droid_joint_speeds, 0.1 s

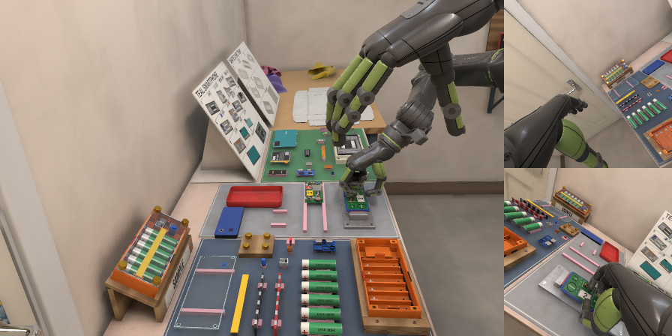R joints 58 69 -82 138 -153 62 -100, 393 -190 870, 9 16 -98, 99 7 10, 8, tips 17 31 106, 18 63 108, 6 43 73, -10 40 65, -21 40 58. L joints 126 63 -82 111 92 -97 48, 419 274 1214, 0 0 -100, -100 0 0, 96, tips 15 12 123, 21 -106 124, 4 -106 125, -13 -107 122, -28 -104 102. Torso joints 398. Base. Camera 507 700 1368, 14 -90 -42, -99 -12 -7

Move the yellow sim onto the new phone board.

[0.08, 0.04, 0.04, -0.13, 0.17, -0.13, -0.14, 0.93, 0.010, 0.010, -0.010, 0.000, -0.020, -0.009, 0.000, 0.000, 0.000, 0.000, 0.000, 0.000, -0.002, -0.011, 0.006, 0.00, 0.00, 0.00, 0.00, 0.00, 0.00, 0.00, 0.00, 0.000, 0.000, 0.000, 0.000, 0.000, 0.000, 0.000, 0.000, 0.000, 0.000, 0.000, 0.000, 0.000, 0.000, 0.000, 0.000, 0.000, 0.000, 0.00]
